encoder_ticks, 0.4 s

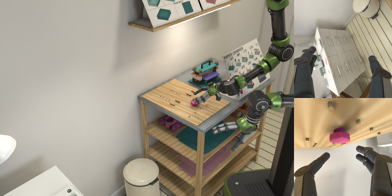R joints -14 -26 94 -74 -66 -6, 420 -295 74, 84 -21 -50, 24 97 -1, 65, tips 0 -42 145, 12 41 146, -12 40 147. L joints -5 -26 121 0 -85 0, 416 192 138, 76 -7 -65, -64 6 -76, 126, tips 0 75 145, 12 -74 147, -12 -74 147. Torso joints 778. Base. Camera 833 1150 996, -7 -85 -52, -99 11 -6
1890,1754,3122,1204,1293,1978,65,0,-42,145,12,41,146,-12,40,147,1992,1748,3422,2048,1085,2047,126,0,75,145,12,-74,147,-12,-74,147,778,0,0,2048

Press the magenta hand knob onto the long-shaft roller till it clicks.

1903,1772,3045,1174,1322,2042,66,0,-42,145,12,40,146,-12,40,147,1992,1749,3422,2048,1085,2047,126,0,75,145,12,-74,147,-12,-74,147,778,0,0,2048
